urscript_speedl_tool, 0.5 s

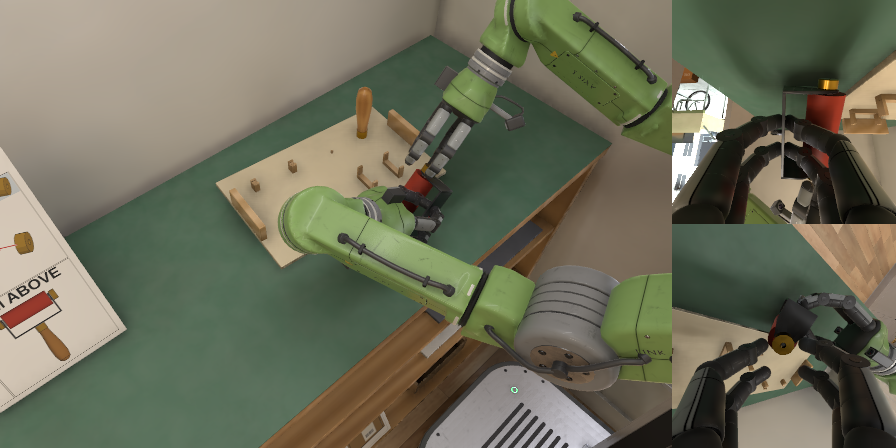R 147 593 578, -49 81 -33, -24 -49 -84, 33, tips 19 -24 147, 18 24 147, -18 24 147, -18 -24 147. L 148 650 507, 66 57 48, -58 -1 81, 0, tips 18 5 146, 18 -7 145, -18 -7 146, -18 6 146. Base. Camera 712, 1 80 60, 100 -1 0

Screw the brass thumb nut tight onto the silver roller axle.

speedl(in_tool([0.000, 0.000, 0.000, 0.00, 0.00, 0.00]), a=5) # right
rq_move(242) # right
set_thumb([0.000, 0.019, 0.000]) # right
set_index([0.000, -0.019, 0.000]) # right
set_middle([0.000, -0.018, 0.000]) # right
set_ring([0.000, 0.019, 0.000]) # right
speedl(in_tool([0.000, 0.000, 0.000, 0.00, 0.00, 0.00]), a=5) # left
rq_move(255) # left
set_thumb([0.000, 0.000, 0.000]) # left
set_index([0.000, 0.000, 0.000]) # left
set_middle([0.000, 0.000, 0.000]) # left
set_ring([0.000, 0.000, 0.000]) # left
set_base([0.000, 0.000, 0.000])
